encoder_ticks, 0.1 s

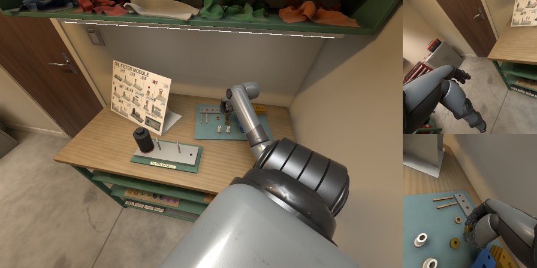R joints -3 31 36 97 34 -74 -8, 436 -635 75, 1 -1 -100, 94 -35 1, 15, tips 17 32 123, 25 62 124, 6 65 124, -13 42 57. L joints 20 47 -7 128 39 -97 36, 542 272 254, 0 0 -100, -100 0 0, 96, tips 17 13 122, 29 -106 123, 6 -107 125, -18 -107 121. Torso joints 731. Base. Head -48 48. Camera 103 -59 624, 45 -50 -74, -74 -67 0
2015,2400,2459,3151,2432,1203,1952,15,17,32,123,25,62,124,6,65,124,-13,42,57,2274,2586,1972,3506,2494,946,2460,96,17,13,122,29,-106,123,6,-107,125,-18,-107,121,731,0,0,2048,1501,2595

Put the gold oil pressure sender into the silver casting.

1979,2346,2432,3277,2390,1158,2012,0,20,60,111,24,49,119,6,50,118,-13,42,57,2274,2586,1972,3506,2494,946,2459,96,17,13,122,29,-106,123,6,-107,125,-18,-107,121,731,0,0,2048,1502,2595
